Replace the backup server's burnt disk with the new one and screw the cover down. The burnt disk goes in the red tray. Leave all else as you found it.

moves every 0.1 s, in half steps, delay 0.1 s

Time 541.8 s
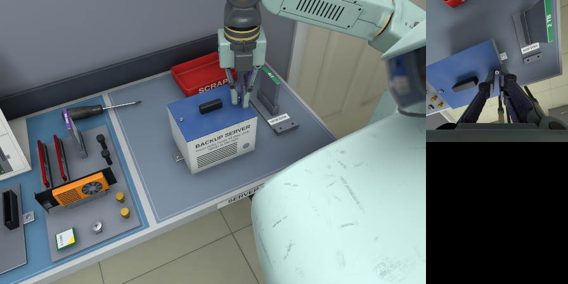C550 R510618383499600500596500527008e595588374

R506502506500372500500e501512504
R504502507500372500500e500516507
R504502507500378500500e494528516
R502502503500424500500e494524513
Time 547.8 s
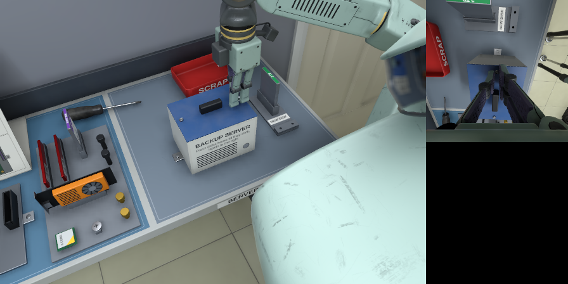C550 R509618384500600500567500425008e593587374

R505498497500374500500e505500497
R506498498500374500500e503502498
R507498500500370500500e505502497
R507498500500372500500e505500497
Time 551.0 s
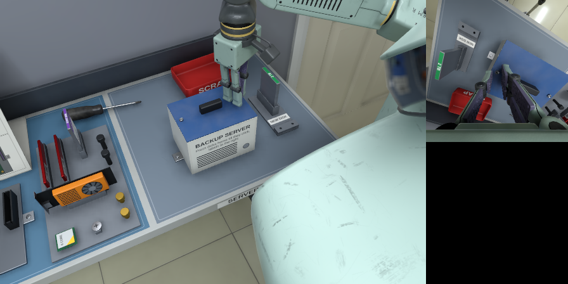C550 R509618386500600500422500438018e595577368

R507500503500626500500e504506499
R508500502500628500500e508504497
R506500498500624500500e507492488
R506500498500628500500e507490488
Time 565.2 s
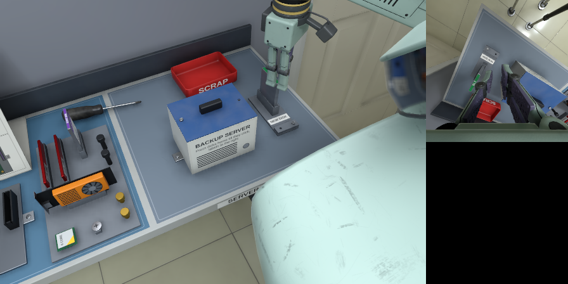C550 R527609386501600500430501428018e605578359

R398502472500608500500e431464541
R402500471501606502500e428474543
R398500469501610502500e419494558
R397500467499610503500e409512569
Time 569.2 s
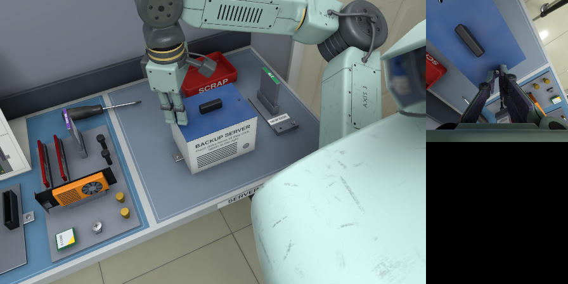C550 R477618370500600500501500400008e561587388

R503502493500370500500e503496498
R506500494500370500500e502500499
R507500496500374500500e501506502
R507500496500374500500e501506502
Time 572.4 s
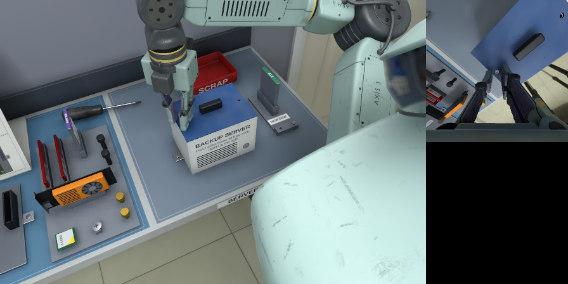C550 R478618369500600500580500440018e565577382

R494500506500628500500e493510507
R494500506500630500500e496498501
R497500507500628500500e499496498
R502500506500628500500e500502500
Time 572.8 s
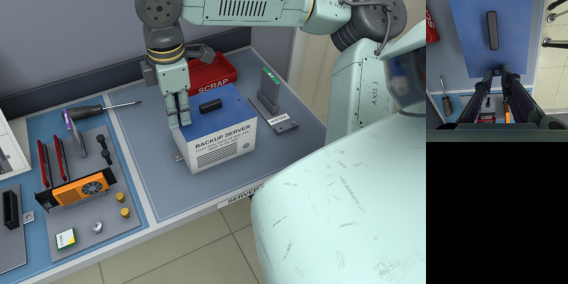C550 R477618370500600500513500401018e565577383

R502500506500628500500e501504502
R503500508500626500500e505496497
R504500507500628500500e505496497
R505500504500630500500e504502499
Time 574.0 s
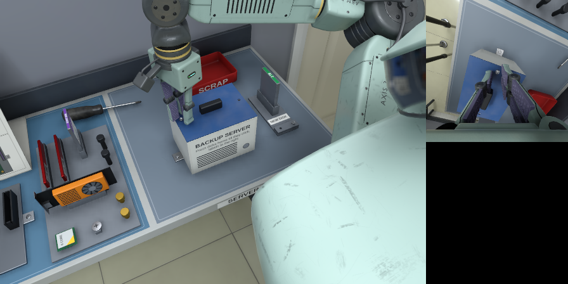C550 R481618371500600500451500587018e569574379

R502500499500534500500
hold
R500500500500500500500
R498500501500496500482
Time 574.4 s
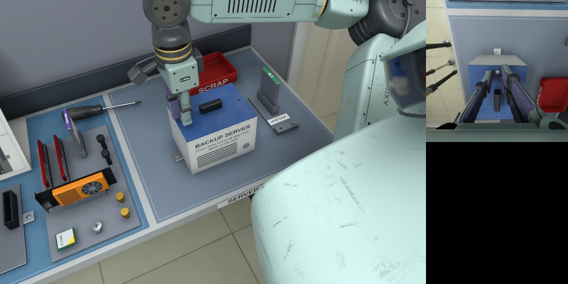C550 R481618371500600500457500590018e569572378

R498500501500480500500
R498502501500458500500
R498502504498434501500
R497502502500418500500
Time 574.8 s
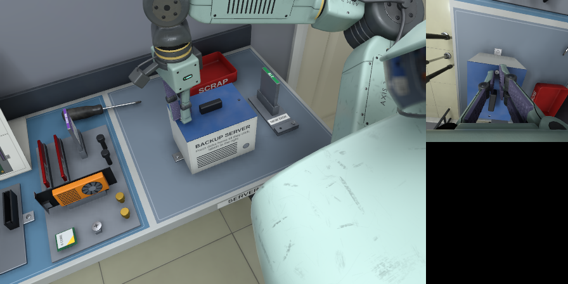C550 R480618372500600500430500571008e568577381

R495502503500398500500e476552533
R494502502500380500500
R494502502500374500500e479534519
R493502500500370500500e487508506
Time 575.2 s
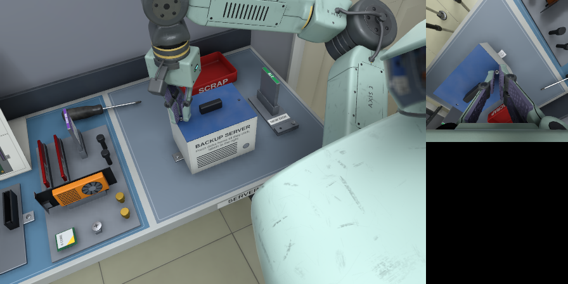C550 R479618372500600500400500497008e563587387

R493502497500370500500e492502503
R493502497500372500500e491504504
R495500496500370500500e493498500
R496500493500372500500e494500502
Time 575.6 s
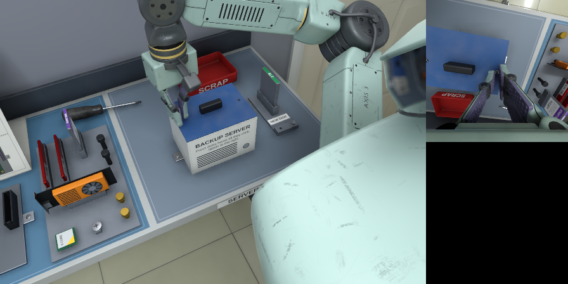C550 R478618372500600500432500427008e562587388

R497500492500372500500e494502502
R498502494500372500500e497498499
R500502493500370500500e499498498
R503502493500374500500e502498499
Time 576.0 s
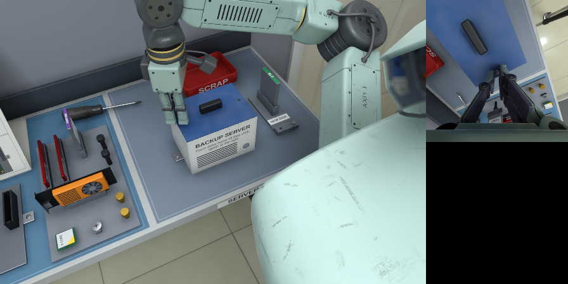C550 R478618370500600500527500404008e561586388

R503502493500372500500e500500500
R506502494500374500500e503496498
R507502496500372500500e504502499
R507502496500372500500e504508502
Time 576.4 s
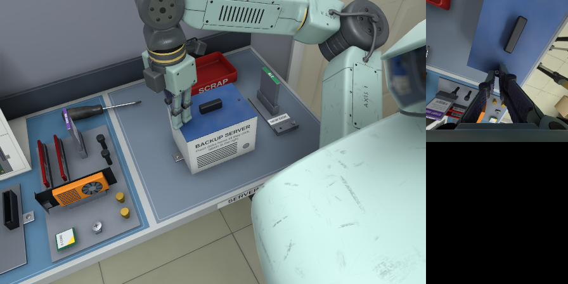C550 R478618369500600500587500450008e562586387

R506502498500372500500e506506501
R507502500500370500500e504504499
R507502503500372500500e502510503
R507502503500372500500e504508502
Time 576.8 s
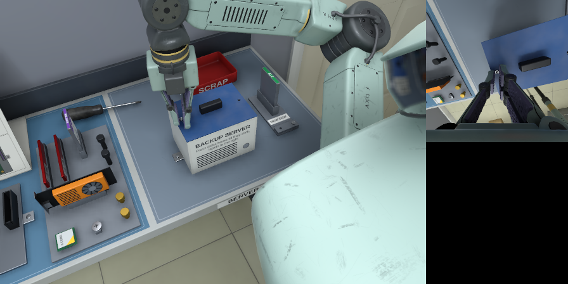C550 R480618369500600500588500547008e563588388

R505502504500372500500e506500498
R503502505500370500500e504508502
R502502506500374500500e499514506
R502502506500382500500e489528512
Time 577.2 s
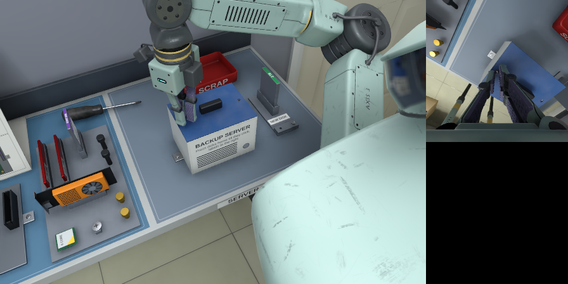C550 R481618370500600500529500596008e563589388

R501502504500422500500
R501502502500468500500
R500502500
hold
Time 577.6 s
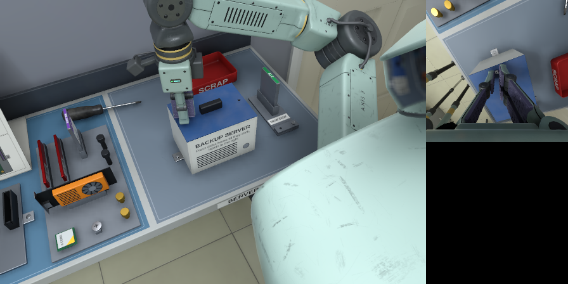C550 R481618371500600500494500600008e562593390

R500502500500504500510
R499500498500520500500
R501500497500542500500e511478491
R499500496500566500500
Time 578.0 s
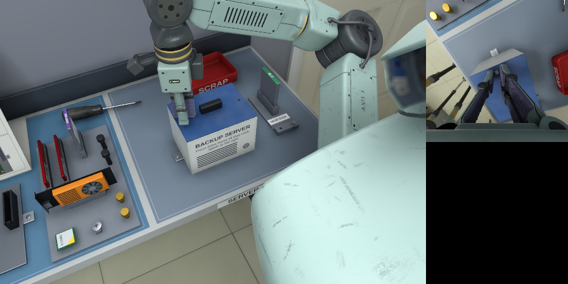C550 R481618370500600500514500599018e562591389

R499498496500586500500e521452477
R497500495500606500500e522440469
R497498495500618500500e524432463
R495500496500624500500e512454475
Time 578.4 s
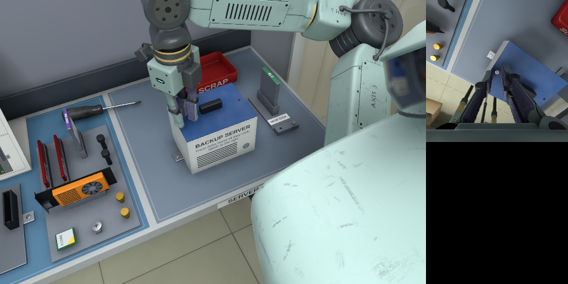C550 R480618369500600500578500562018e566579383

R493500497500628500500e501480490
R492500498498626501500e494502502
R493498500501628502500e493504504
R494500502500630500500e493504504
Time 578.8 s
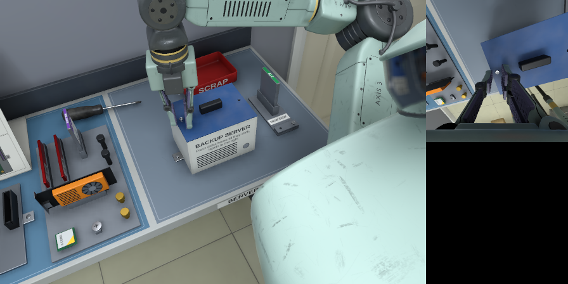C550 R479618369500600500599500490018e566577382

R494500502500628500500e493504504
R495502503500628500500e492508505
R496500505500626500500e495504503
R497500507500628500500e497502502
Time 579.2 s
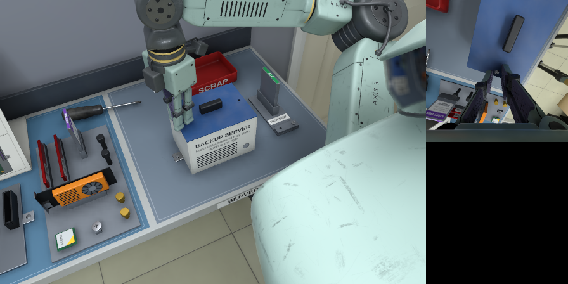C550 R478618369500600500554500416018e565578383

R497498507500630500500e499496498
R500500507500628500500e499498498
R500500507500628500500e499506503
R503500508500626500500e501504502
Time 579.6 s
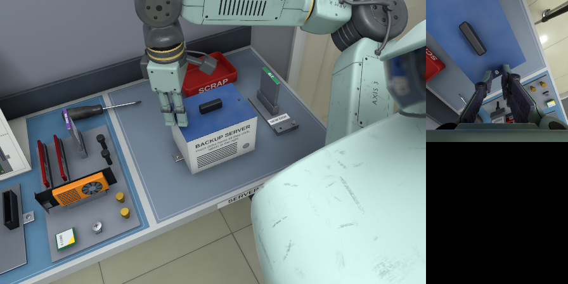C550 R478618371500600500457500410018e565578383

R503500505500628500500e507494496
R505500504500628500500e508494495
R507500503500628500500e508500497
R508502502500626500500e511496495
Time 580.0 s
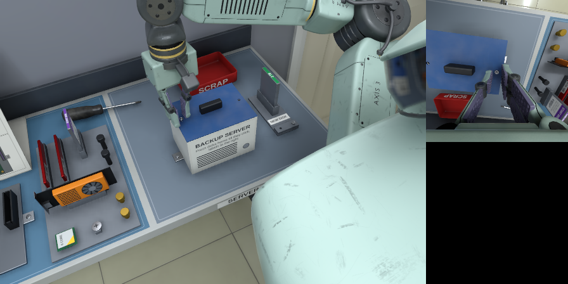C550 R479618372500600500405500467018e566578382

R507500500500626500500e510492493
R506500498500630500500e509496496
R506502498500628500500e511488491
R507502496500628500500e510488489
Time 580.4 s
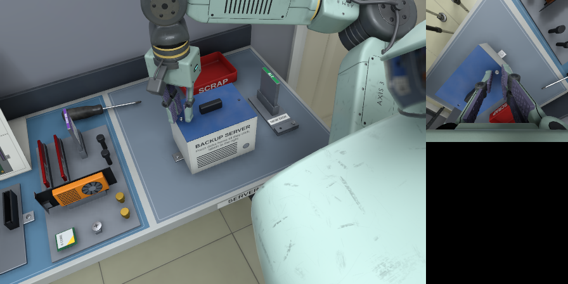C550 R480618372500600500421500562018e568576381

R506500494500618500500e511476481
R502502496500580500500
R500500500500532500500
hold
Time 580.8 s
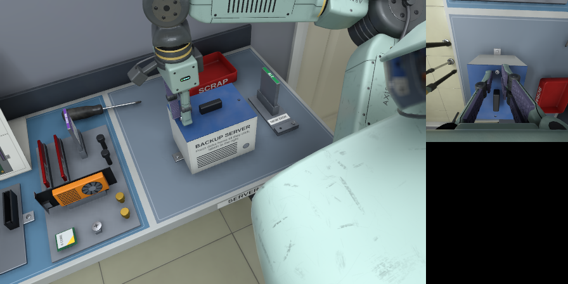C550 R481618371500600500458500591018e569572378

hold
R500502500500480500482
R499502503500458500500
R498502504500434500500
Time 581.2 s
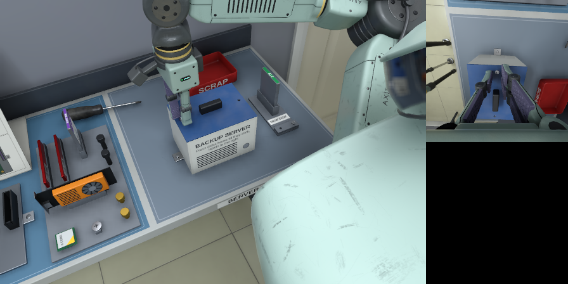C550 R481618371500600500446500584013e569574380

R495500503500416500500
R495500503500394500500e477554534
R494500502500380500500
R493500500500374500500e477538523
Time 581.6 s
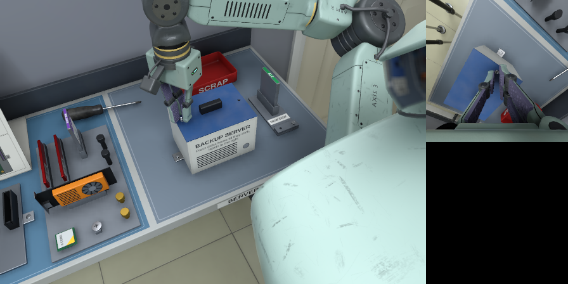C550 R480618372500600500405500530008e564585386

R493500500498374501500e492508505
R493500497497372499500e494498502
R493500497500372500500e491500501
R494500494500370500500e493498500
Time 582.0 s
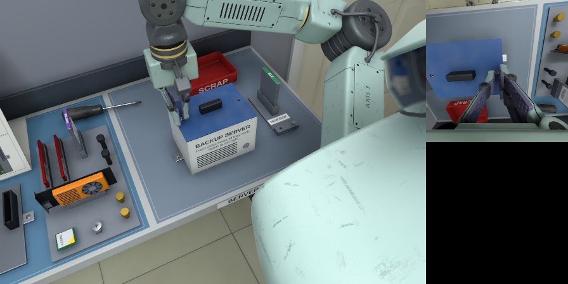C550 R478618372500600500417500445008e562586387

R496500493500372500500e494500502
R497500492500372500500e495504503
R500500493500370500500e498500501
R502500492500374500500e502498499
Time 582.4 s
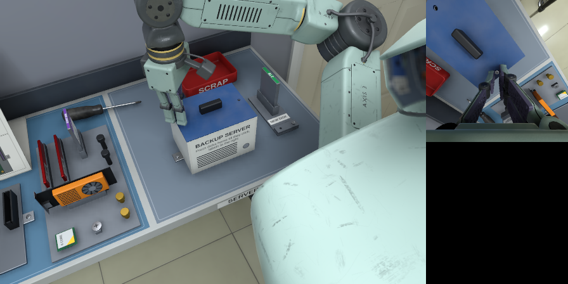C550 R477618370500600500503500400008e561586388

R503500493500372500500e498504501
R504502495500372500500e500502500
R506502494500372500500e504500499
R507502496500372500500e508496497
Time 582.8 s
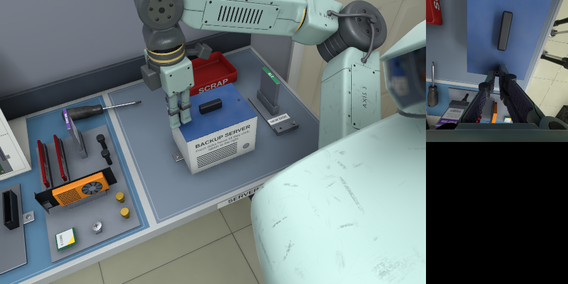C550 R478618369500600500581500441008e561587388

R508502497500374500500e504504499
R507502500502374499500e506502498
R507502500502370499500e504502499
R507502503500372500500e504508502
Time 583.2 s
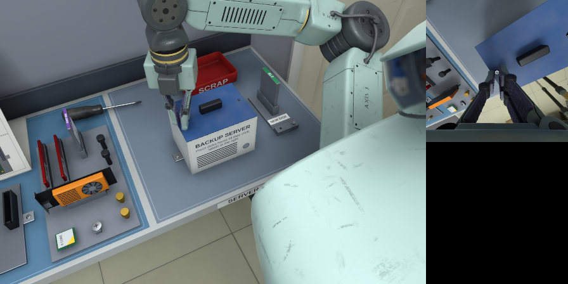C550 R479618369500600501599500516008e563587387

R507502503500374500500e504508502
R506502506500374500500e507504500
R504502507500372500500e499514506
R503502508500374500500e499514506
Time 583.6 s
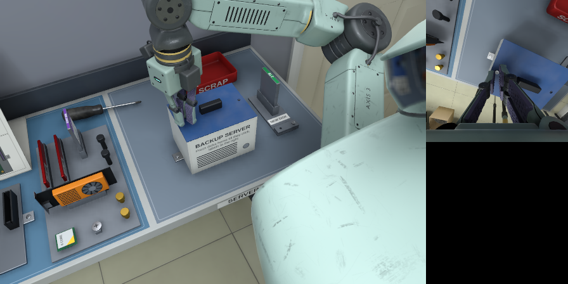C550 R481618370499600500550500586008e563589388

R500502507500380500500e489522509
R501502504500424500500
R499502503500468500500
hold
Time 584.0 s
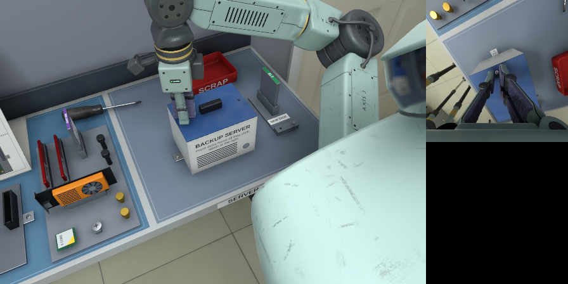C550 R481618371500600500495500600008e562592390

hold
R499502498500522500510
R499500498500544500500e512476490
R498500497500566500500
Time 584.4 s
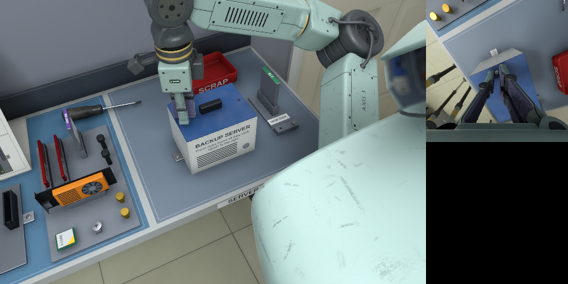C550 R481618370500600500514500599017e563591389

R499500496500586500500e519454478
R498500494500604500500e521442470
R496500493500618500500e521432462
R495500496500624500500e511452473
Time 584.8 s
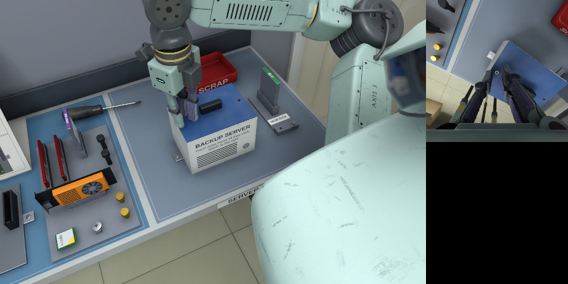C550 R480618369500600500578500562018e567579383

R493500497500628500500e501480490
R494500499500628500500e494500502
R493500500500626500500e493504504
R493500500501628502500e493504504
